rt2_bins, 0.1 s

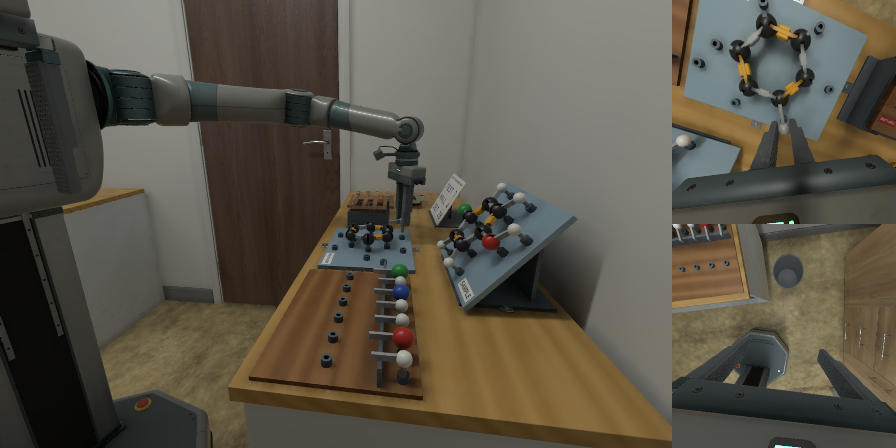R 453 -172 288, 0 0 -100, 0 -100 0, 128. L 626 635 62, -3 1 -100, -70 72 3, 20. Base. Camera 834 -285 337, -40 87 -29, 91 42 -2

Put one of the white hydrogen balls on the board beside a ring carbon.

0 128 128 128 128 128 128 0 128 127 126 128 128 128 220 128 128 128
